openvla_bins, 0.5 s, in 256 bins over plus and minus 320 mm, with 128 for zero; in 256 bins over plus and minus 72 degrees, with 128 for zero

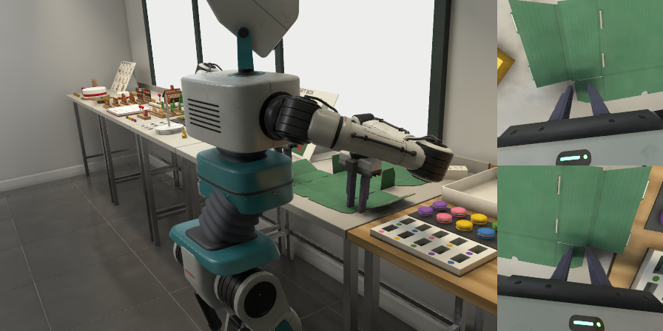R 329 124 1423, 1 93 36, 55 30 -78, 36. L 135 46 1709, 11 97 23, 54 13 -83, 36. Base. Camera 582, -6 -95 -30

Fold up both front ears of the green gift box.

126 126 131 128 128 128 72 130 127 125 128 128 128 72 128 128 128
